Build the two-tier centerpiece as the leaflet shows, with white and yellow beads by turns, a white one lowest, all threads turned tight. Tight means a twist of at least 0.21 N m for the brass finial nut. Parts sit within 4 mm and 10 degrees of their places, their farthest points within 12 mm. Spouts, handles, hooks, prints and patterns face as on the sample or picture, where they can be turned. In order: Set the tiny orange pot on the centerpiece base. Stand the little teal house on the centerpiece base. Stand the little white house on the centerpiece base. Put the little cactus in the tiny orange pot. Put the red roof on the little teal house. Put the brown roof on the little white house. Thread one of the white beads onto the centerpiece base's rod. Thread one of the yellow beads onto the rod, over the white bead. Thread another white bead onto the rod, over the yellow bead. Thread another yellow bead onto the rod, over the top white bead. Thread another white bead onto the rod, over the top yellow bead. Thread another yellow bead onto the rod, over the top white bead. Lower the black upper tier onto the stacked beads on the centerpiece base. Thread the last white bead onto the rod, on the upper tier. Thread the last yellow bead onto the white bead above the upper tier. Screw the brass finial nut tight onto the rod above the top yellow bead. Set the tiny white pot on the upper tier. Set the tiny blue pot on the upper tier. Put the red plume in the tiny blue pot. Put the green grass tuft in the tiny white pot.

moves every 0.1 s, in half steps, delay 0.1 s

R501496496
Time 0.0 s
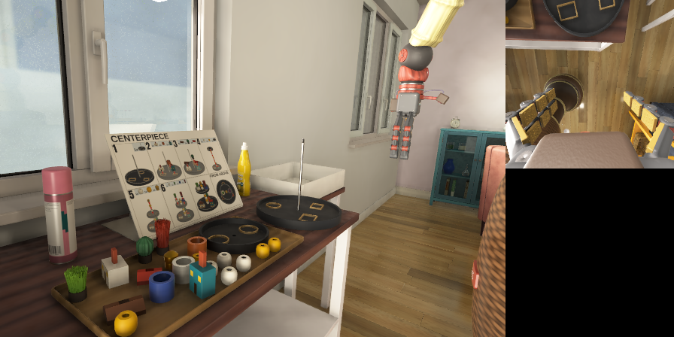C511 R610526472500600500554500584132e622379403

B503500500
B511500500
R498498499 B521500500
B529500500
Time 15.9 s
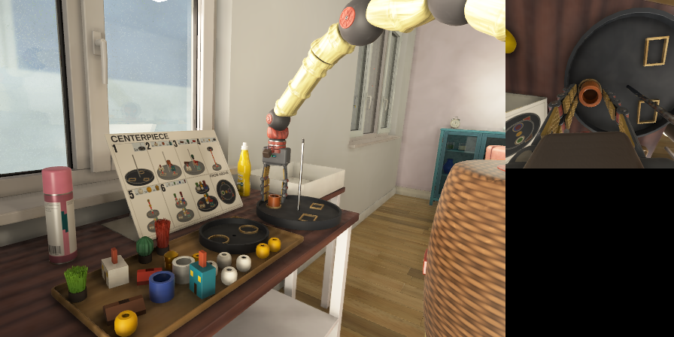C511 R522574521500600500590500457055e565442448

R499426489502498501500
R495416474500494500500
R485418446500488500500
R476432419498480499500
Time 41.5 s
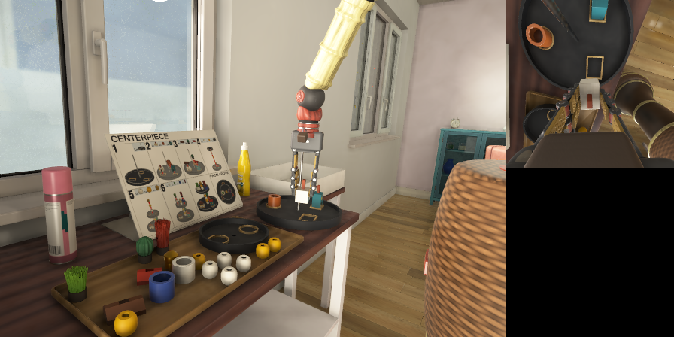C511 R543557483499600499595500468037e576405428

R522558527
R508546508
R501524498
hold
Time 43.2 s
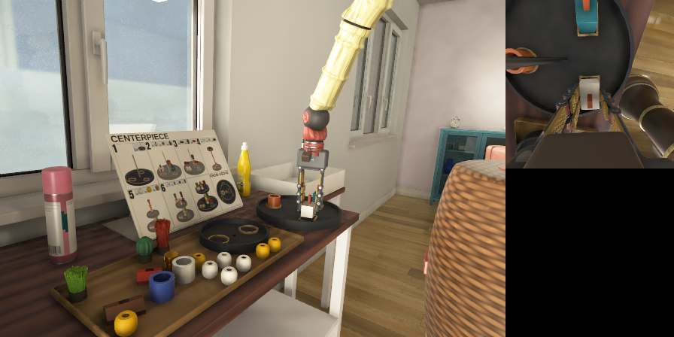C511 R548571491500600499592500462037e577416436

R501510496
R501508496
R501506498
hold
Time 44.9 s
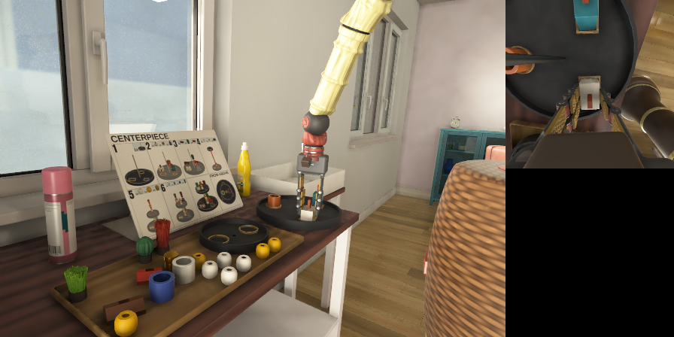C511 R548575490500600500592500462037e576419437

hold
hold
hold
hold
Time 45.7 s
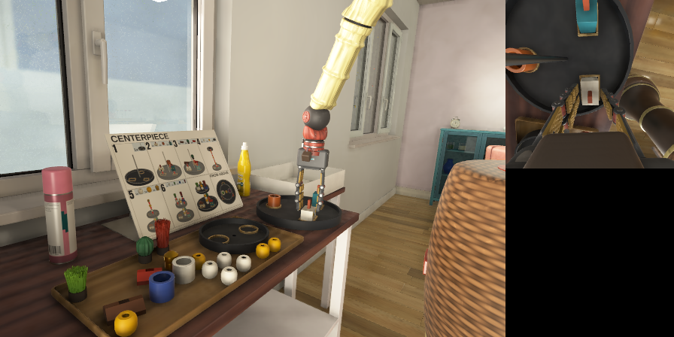C511 R548569490500600500592500462047e577415435

R469420477500496500500
R447430459498492499500
R426448445498490499500
R417466438498490499500
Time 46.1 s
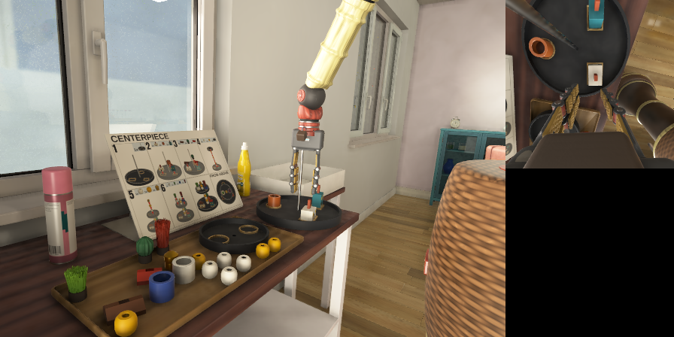C511 R542555486500600500593500464047e576405427

R414480436500490500500
R414486436500488500500
R414490434500488500500
R414492434499490502500
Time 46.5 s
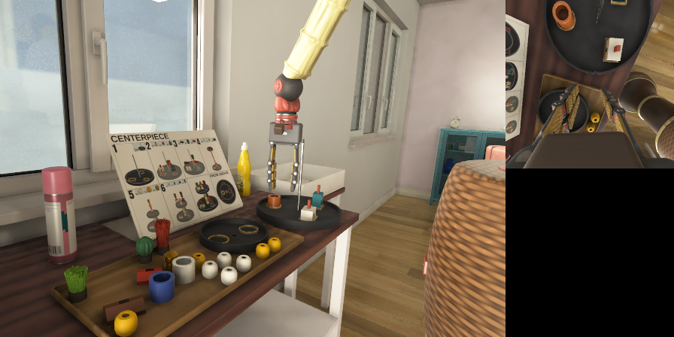C511 R521550471501600501596500473047e567402419

R412492435498490501500
R412492435498488501500
R412492435499488502500
R414492436499488502500
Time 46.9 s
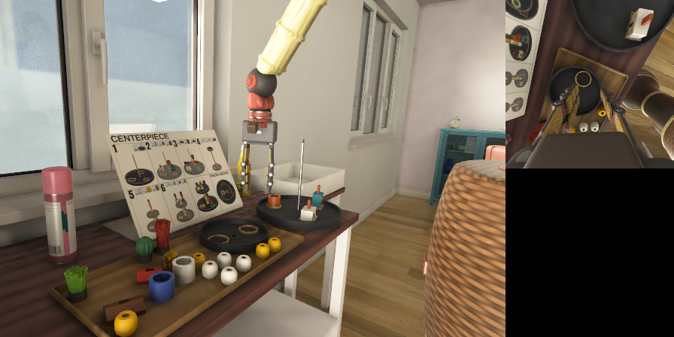C511 R502549458501600500598499481047e557403411

R414492436499488502500
R416494436500490500500
R413492437499490502500
R415492438498488501500
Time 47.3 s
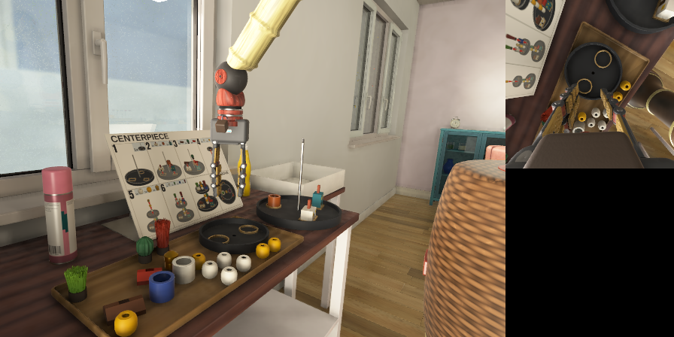C511 R483548444501600501599499489047e548405403

R415492438499488502500
R415494438499488502500
R414496436499488502500
R415500438499490502500
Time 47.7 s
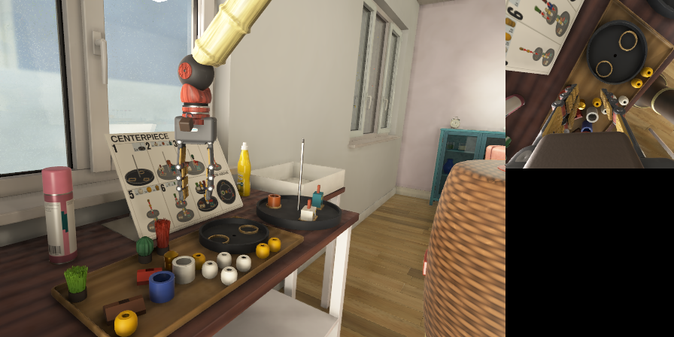C511 R467548433501600501600499497047e538410396

R415508438499490502500
R420520441498488501500
R434540451499490502500
R452556464499494502500
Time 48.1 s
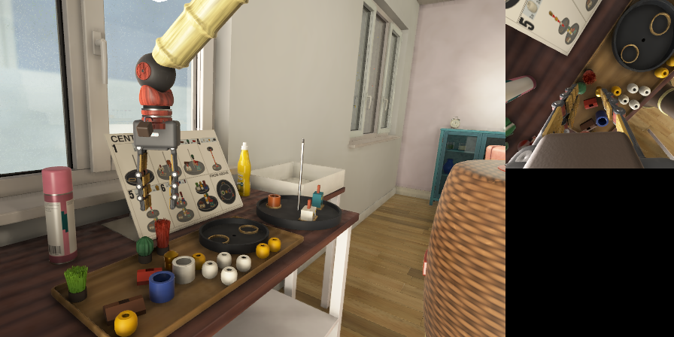C511 R446551418501600500600499506047e528419389

R474558481
R493546494
R504522501
R506504502
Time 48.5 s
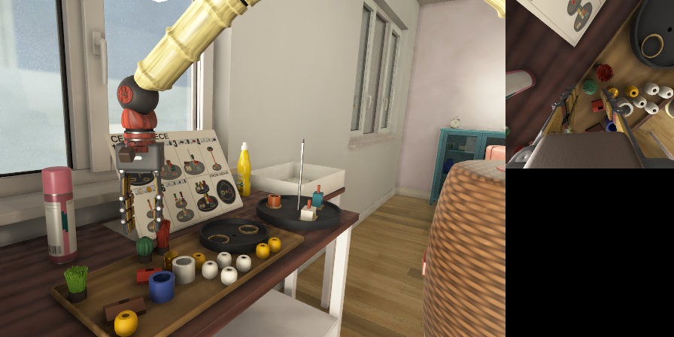C511 R440563415501600500600499508047e522430388

hold
hold
hold
hold
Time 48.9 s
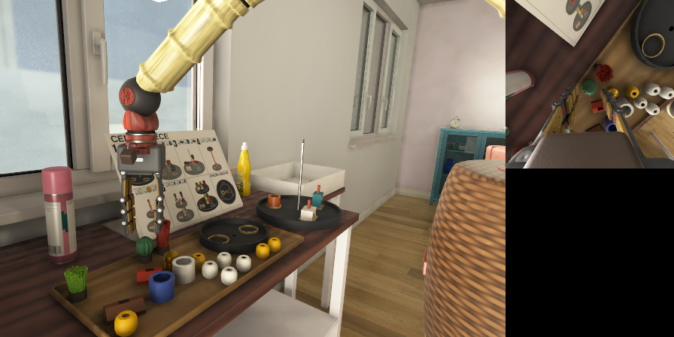C511 R441563415500600500600500508047e521430388

R503496503
R505496503
R505496503
hold
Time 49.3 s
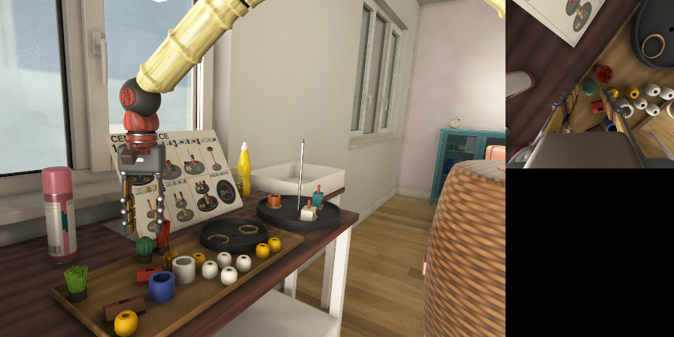C511 R441563415500600500600500508047e522430388

hold
R502508499500498500500
R502522499
R502532499
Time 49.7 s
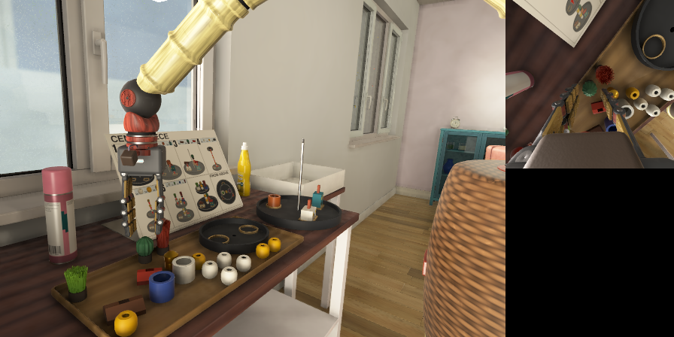C511 R441564415500600500600500508047e521431388

R502532501
R504530501
R504526501
R504514499
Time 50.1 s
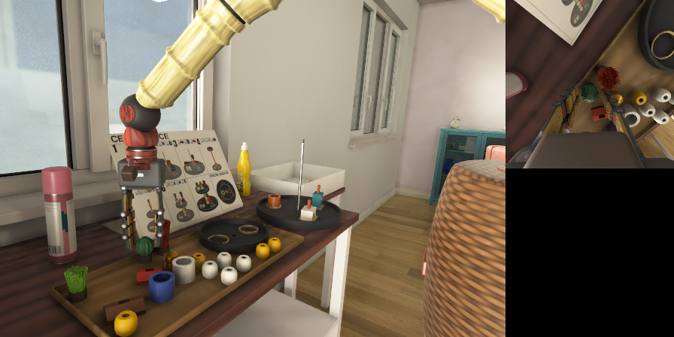C511 R441572415501600500600499508047e520436389

hold
hold
R504496501499500502488
hold
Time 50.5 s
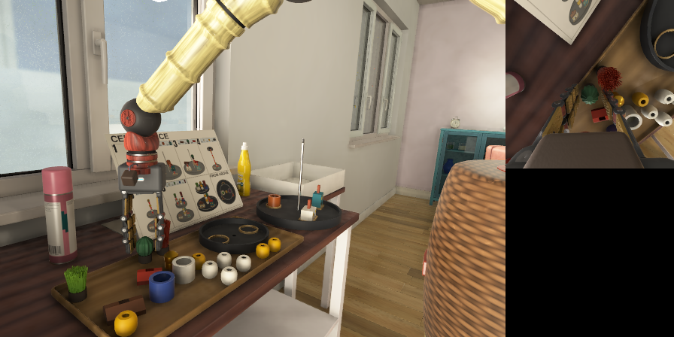C511 R441574415500600500600500508047e519438389

R504496501500500500500
hold
hold
hold
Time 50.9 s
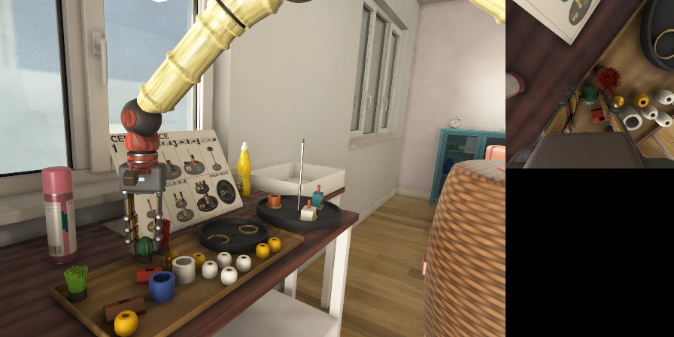C511 R441574415500600500600500508037e519438389

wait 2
R502474501
R502450501
R505416505
R511398513
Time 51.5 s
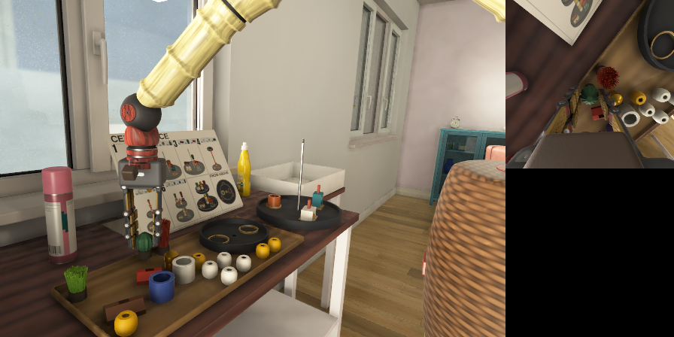C511 R441571415500600500600500508036e520434388

R516390531
R524398550
R535418571
R541438588
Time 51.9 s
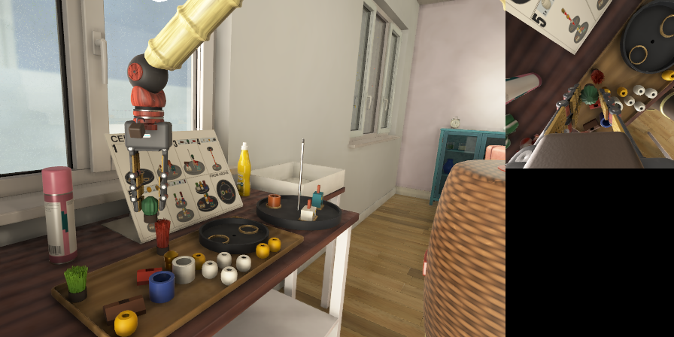C511 R443551419500600500600500508036e527420390

R546462599
R547476604
R551492605
R553498603
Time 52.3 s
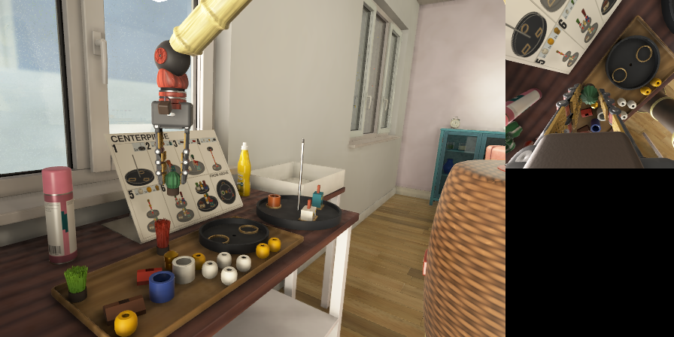C511 R453539441500600500600500508036e534415399

R557500602
R560498601
R563498598
R568500595
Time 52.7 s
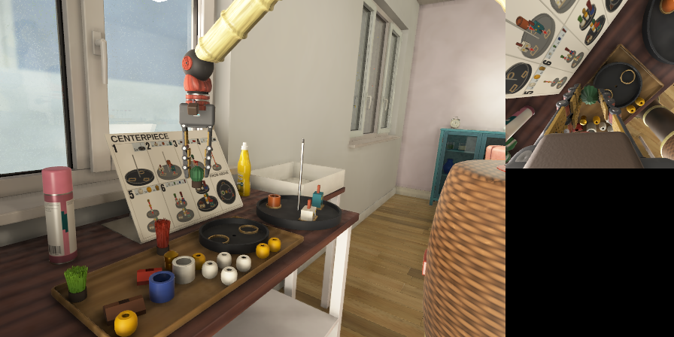C511 R464540463500600500600500508036e539417411

R570500593
R573500590
R576500587
R582500582
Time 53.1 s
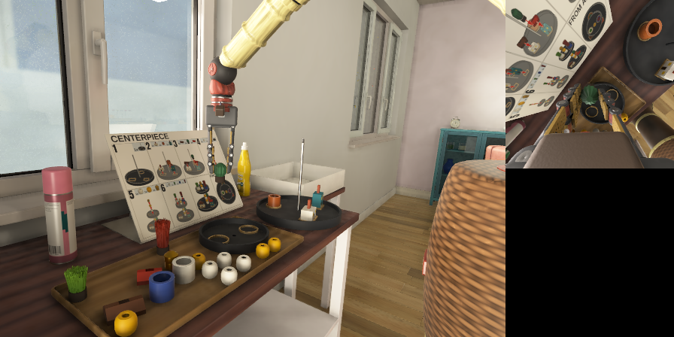C511 R479541482500600500600500508036e547418421

R585498579
R588498575
R588500573
R586506573
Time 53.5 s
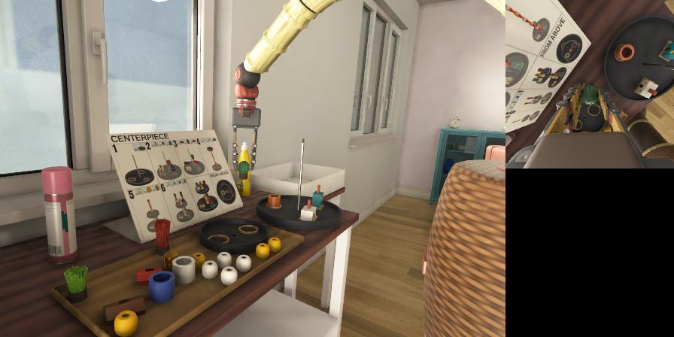C511 R496541500500600500600500508036e556418430

R585514570
R583524568
R573544559
R558560545
